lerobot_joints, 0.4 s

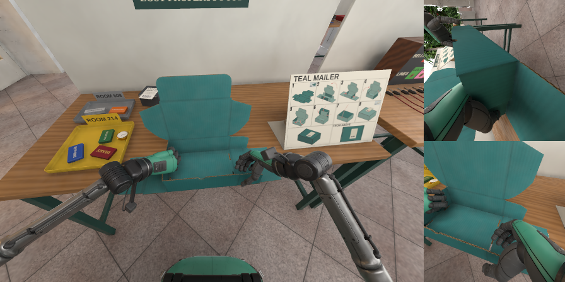R joints 1 25 -9 131 39 -77 33, 402 -99 838, -14 51 -85, 99 11 -10, 49, tips 15 13 124, 21 78 124, 4 74 125, -12 74 121, -28 74 110. L joints 8 54 -28 126 30 -36 -54, 482 165 814, 79 16 -58, -11 99 13, 0, tips 13 -38 122, 22 -51 126, 5 -51 121, -13 -48 121, -28 -50 109. Torso joints 229. Base. Head 0 39. Camera 145 -1 1280, 68 0 -73, 0 -100 0
{"right_j1.pos": 1.3, "right_j2.pos": 25.1, "right_j3.pos": -8.8, "right_j4.pos": 131.5, "right_j5.pos": 39.4, "right_j6.pos": -76.9, "right_j7.pos": 33.0, "right_grip.pos": 51, "right_thumb_x.pos": 15.0, "right_thumb_y.pos": 12.5, "right_thumb_z.pos": 123.9, "right_index_x.pos": 21.2, "right_index_y.pos": 77.8, "right_index_z.pos": 124.1, "right_middle_x.pos": 3.6, "right_middle_y.pos": 74.3, "right_middle_z.pos": 124.8, "right_ring_x.pos": -12.2, "right_ring_y.pos": 74.3, "right_ring_z.pos": 121.3, "right_little_x.pos": -27.9, "right_little_y.pos": 74.4, "right_little_z.pos": 110.2, "left_j1.pos": 8.0, "left_j2.pos": 54.5, "left_j3.pos": -28.2, "left_j4.pos": 125.7, "left_j5.pos": 30.4, "left_j6.pos": -36.1, "left_j7.pos": -54.4, "left_grip.pos": 0, "left_thumb_x.pos": 13.3, "left_thumb_y.pos": -38.1, "left_thumb_z.pos": 121.7, "left_index_x.pos": 21.6, "left_index_y.pos": -50.6, "left_index_z.pos": 125.8, "left_middle_x.pos": 4.6, "left_middle_y.pos": -51.1, "left_middle_z.pos": 120.8, "left_ring_x.pos": -13.0, "left_ring_y.pos": -48.1, "left_ring_z.pos": 121.3, "left_little_x.pos": -27.8, "left_little_y.pos": -49.8, "left_little_z.pos": 109.3, "t1.pos": 229.5, "forward.pos": 0.0, "left.pos": 0.0, "turn_left.pos": 0.0, "pan.pos": 0.1, "tilt.pos": 39.1}

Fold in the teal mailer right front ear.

{"right_j1.pos": -4.4, "right_j2.pos": 28.9, "right_j3.pos": 2.3, "right_j4.pos": 130.1, "right_j5.pos": 48.2, "right_j6.pos": -70.3, "right_j7.pos": 21.9, "right_grip.pos": 53, "right_thumb_x.pos": 14.8, "right_thumb_y.pos": 13.6, "right_thumb_z.pos": 124.2, "right_index_x.pos": 21.4, "right_index_y.pos": 80.3, "right_index_z.pos": 125.2, "right_middle_x.pos": 3.6, "right_middle_y.pos": 79.6, "right_middle_z.pos": 124.9, "right_ring_x.pos": -11.9, "right_ring_y.pos": 80.3, "right_ring_z.pos": 121.2, "right_little_x.pos": -27.8, "right_little_y.pos": 82.3, "right_little_z.pos": 109.7, "left_j1.pos": 7.1, "left_j2.pos": 54.2, "left_j3.pos": -28.2, "left_j4.pos": 125.0, "left_j5.pos": 29.2, "left_j6.pos": -35.2, "left_j7.pos": -54.4, "left_grip.pos": 0, "left_thumb_x.pos": 20.2, "left_thumb_y.pos": -72.9, "left_thumb_z.pos": 101.9, "left_index_x.pos": 17.1, "left_index_y.pos": -22.7, "left_index_z.pos": 110.8, "left_middle_x.pos": 4.7, "left_middle_y.pos": -51.0, "left_middle_z.pos": 120.5, "left_ring_x.pos": -11.6, "left_ring_y.pos": -42.6, "left_ring_z.pos": 118.9, "left_little_x.pos": -27.8, "left_little_y.pos": -50.4, "left_little_z.pos": 109.3, "t1.pos": 228.3, "forward.pos": 0.0, "left.pos": 0.1, "turn_left.pos": 0.0, "pan.pos": 0.1, "tilt.pos": 39.1}
